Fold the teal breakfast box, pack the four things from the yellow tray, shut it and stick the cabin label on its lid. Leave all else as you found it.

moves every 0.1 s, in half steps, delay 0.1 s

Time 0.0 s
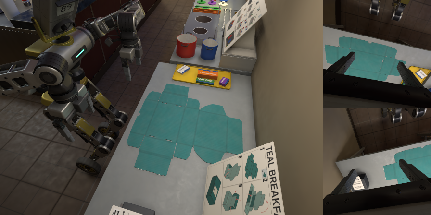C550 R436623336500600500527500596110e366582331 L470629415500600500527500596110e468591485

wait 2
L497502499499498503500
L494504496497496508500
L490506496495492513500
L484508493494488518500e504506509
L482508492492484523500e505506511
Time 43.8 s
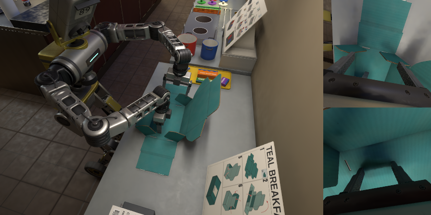C550 R501689384501600500525500597069e448631335 L517667422489599503596512476110e496616487

L467528509
L474532506
L486530503
L496526502504500509500
hold
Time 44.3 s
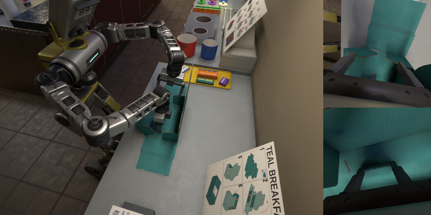C550 R501689384501600500525500597069e448631335 L510669424486599503596514475109e496617491

hold
R501494497501502502495 L506524500501500502495
R501450497 L507526497498498496500
R504408498500500500495 L506528500500498500495
R501398493e500448494 L503530501
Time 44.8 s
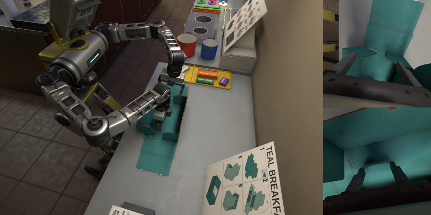C550 R501682384500600500525500597059e448629335 L511669423489599502596512476099e496617491

R505420464499500498495e484458483 L504530500503500503495
R506444431500500494500e467474466 L506530500
R505470407500500494495e455484458 L506530500503500501495
R509488399499498492500 L508532499501500502500
R509496395497498493495 L506530500501500502495
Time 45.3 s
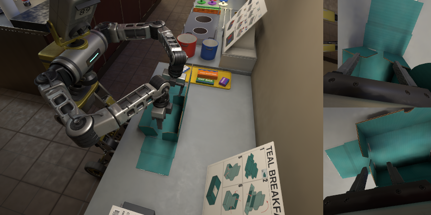C550 R502665366505600499525500597049e439620326 L512670423488599503596513476086e496617490

R509498395497500493500 L508532499
R506502394498500494495 L508532499501500502495
R503508395498500494500 L508534499501500502500
R495518398498500496495 L508532499500500500495
R490528401498500496500e459506478 L511534500502500499500
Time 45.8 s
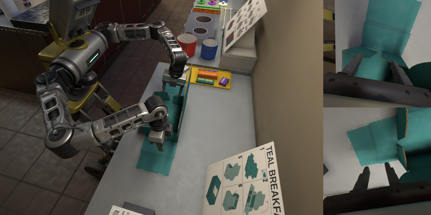C550 R502665340511599497524500597034e430621320 L514671423489599502597511477068e496617490

R485536405499500498495e459506480 L509534501501500497495
R485544415 L511536500501500497500
R488556440500500500495 L509534501498500496495
R496566463 L511538500500500494500
R499570483498500501495 L509536501498502490495
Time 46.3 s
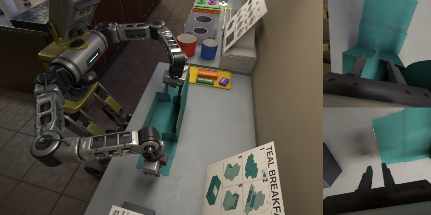C550 R498677320512599498524499597024e420624315 L515671422495600501597505477054e496617490

R502568495 L509538501498502490500
R503544501500500500495 L504536500500500494500
hold
R504502498500500500495
hold
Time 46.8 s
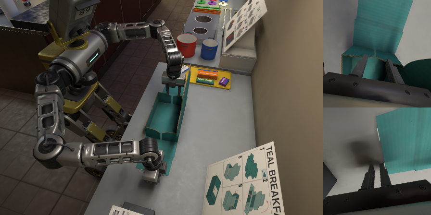C550 R498687318512599497524500597009e419629315 L516672422503600499597496477047e496617492

R503502501501500502497
hold
R504504498500500500497
R504504498
hold
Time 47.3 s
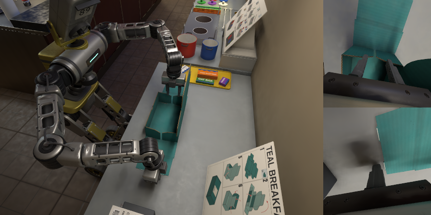C550 R498687318512599497524500597000e420629315 L516672422503600499597496477047e496617492

R503510501
R502522504
R502524510501502502500
R506514515
R508500519504500500500
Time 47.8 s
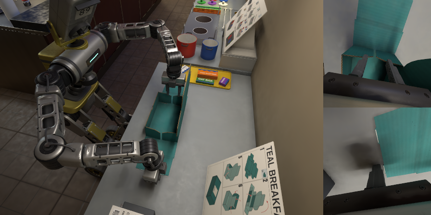C550 R498690319512599497525500597000e420630315 L516672422503600499597496477047e496617492

R509490516514498497500
R507478508522500495500
R506474508529500492500
R506474510535500490500
R507476512537500491500
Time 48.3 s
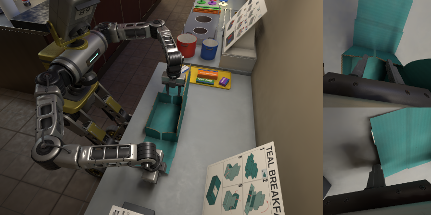C550 R498685321516598513525483595000e418630315 L516672422503600499597496477047e496617492

R509476518537498491500
R511476526537498489500e490500497
R513482538532500489500
R517492551522502491500
R519498562514502492500
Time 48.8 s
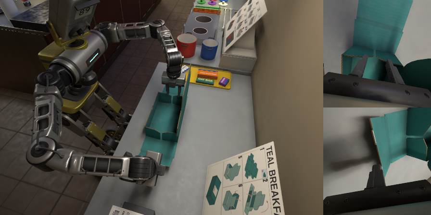C550 R499679327525588541522454586000e415630314 L516672422503600499597496477047e496617492

R519490557509504490500
R517478551506506489500
R515468548506506489500
R513470536504506490500
R509486516
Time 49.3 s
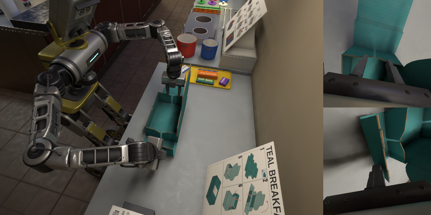C550 R503673341535582545520446582000e412631313 L516672422503600499597496477047e496617492

hold
hold
R504502500501498502540
R504502500501500502540
R504504500500500500540
R504504500500500500518
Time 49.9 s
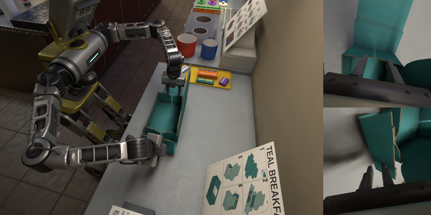C550 R503671342536581545521446581046e411630313 L516672422503600499597496477047e496617492

hold
hold
R507502512503502497500
R513494536509506490500
R517492553511510485500
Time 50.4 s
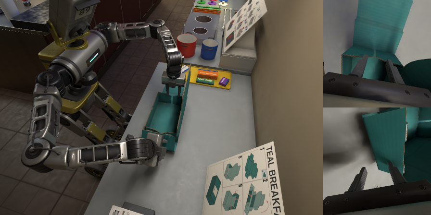C550 R503671343538581546520445581055e411631313 L516672422503600499597497477048e496617492

R518496560509510485500
R516504556504508490500e500500500
R517508551498504494500e512496502
R514512546491502499500
R515516541483500505500
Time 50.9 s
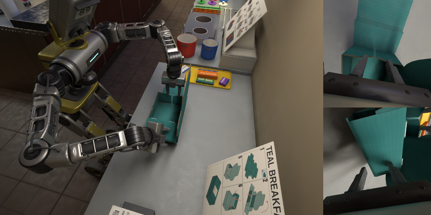C550 R507670357550573546519438576055e410631313 L516672422503600499597496477047e496617492

R513516538477498507500
R511512532471498508500
R508512520467500509500
R507514512465500510500
R504520505465500510500
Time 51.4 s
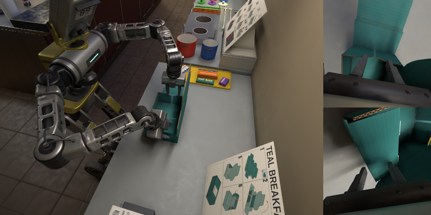C550 R509672367546585526522461589055e423629317 L516672422503600499597496477047e496617492

R504524500465500510500
R504530498466500512500
R504534498465500510500
R503540497471500508500
R502546495481500506500e524502516
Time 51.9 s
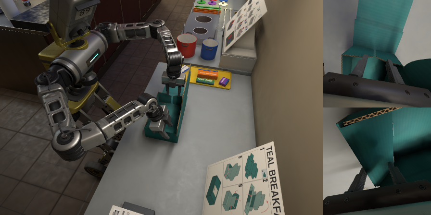C550 R510679367539592498524493597055e434627323 L516672422503600499597496477047e496617492

R502540495489500505500
R503522497
hold
hold
hold
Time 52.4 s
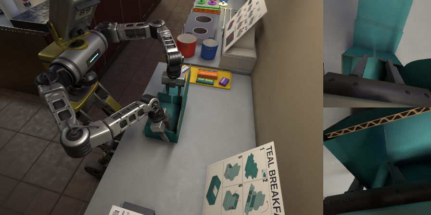C550 R509684367537593491524500597055e436628324 L516672422503600499597496477047e496617492

R501504493500500500460
R498504486500500500460
R499504481500500500466
R499508483
R501510491497500503500
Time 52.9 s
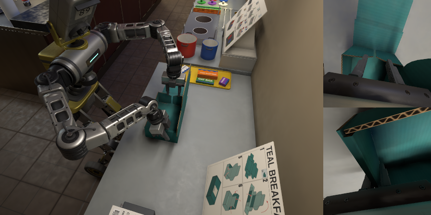C550 R509684363537592491524499597009e433628322 L516672422503600499597496477047e496617492

hold
hold
R503520497501500502497
R503532497
R503540497
R502548495501500502508
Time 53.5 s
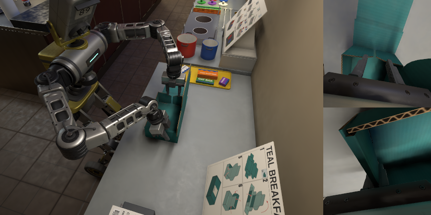C550 R509684363537592491524500597009e433628322 L516672422504600498597496477048e496617492

R502556495
R503546497501502502508
hold
hold
hold
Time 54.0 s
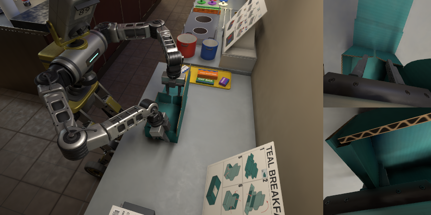C550 R509688363537593491524499597010e433630323 L516672422504600498597496477047e496617492

R503536497 L502504504504502505495
L502476506502500506500
L507456512499488503495e497474514
L512454525499476498500e495466526
L515474537499468498495e495480536
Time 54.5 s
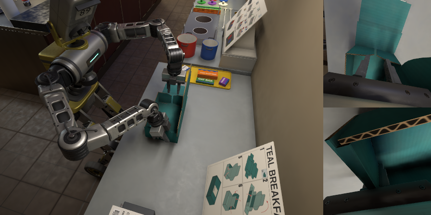C550 R508688363536593491524499597009e433630322 L517666424502600499598498482037e496613495

L518492544497464499500
L521502546497462499495
L520504544498460496500
L519510540498460496495
L519514540497462499500
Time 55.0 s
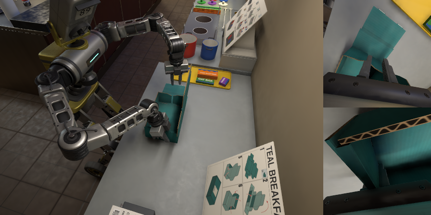C550 R508688363536593491524500597009e433630322 L520663435505600498599495513027e495612504

L520518537497462499495
L519522536497462499500
L518526534497462499495
L519530531496462500500e494508526
L520534528496462500496e493508525
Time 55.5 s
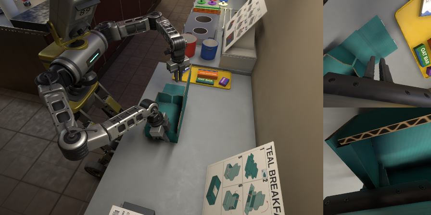C550 R508688363536593491524500597009e433630322 L525668447509600497586494550012e492615515

L518536529496460502500
L518536529496460502497
L521534530497462499500
L520534528497462499500
L520534528496462500500
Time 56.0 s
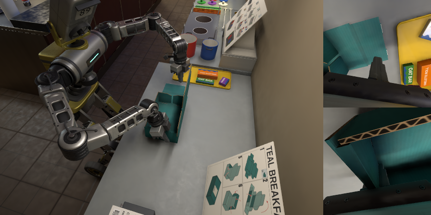C550 R508688363536593491524500597009e433630322 L529677455510599497562496578000e491619521

L520534528496462500500
L519536531496462500500
L520536528497462499500
L518534527498464501500e495508515
L512520514498478501500e497500508
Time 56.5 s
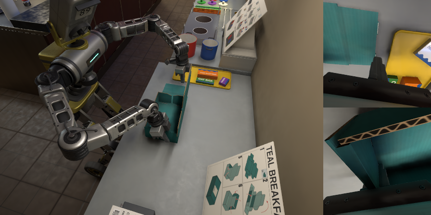C550 R509688363536593491524500597009e433630322 L534685463512599497531499595000e489623525

L507508506
L504504498
L502504499500500500500
hold
hold
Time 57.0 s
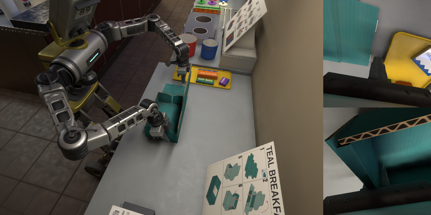C550 R509688363536593491524500597009e433629323 L534687465512599497524500597000e488623526

L502516495
L501526493
L499520487
L499506483500498500500
L499492483493498503500
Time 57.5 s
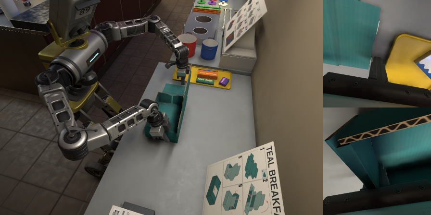C550 R509688363536593491524500597009e433629323 L534690463512599497524500597000e489624524

L503480490483500505500
R503534497 L502474488473502507500
L499474487469502508500
L498474486465500510500
L499476483463500509500
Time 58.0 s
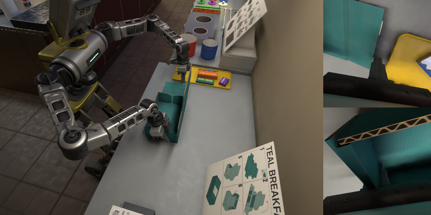C550 R509688363536593491525500597009e433629323 L534684462507597478523520595000e485625531

L497478477463502509500
L495478467464502508500
L491486452470500506500
L489496442479498502500e504506494
L486494439486496497500e507498491
